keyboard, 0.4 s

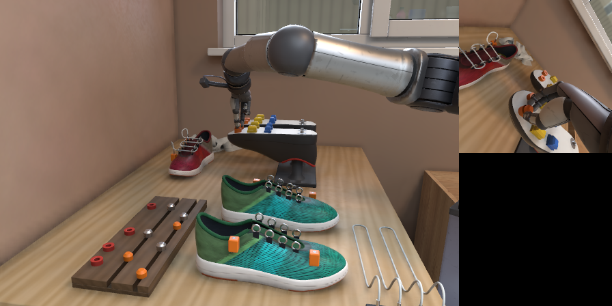R 25 211 1078, 0 100 0, 23 0 97, 10, tips 13 28 104, 20 51 105, 5 50 105, -9 36 47. Base. Camera 382, 0 27 96, 100 0 0

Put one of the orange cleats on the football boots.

> f1 x10 thumb -1 -3 1 index 0 1 1 middle 0 1 1
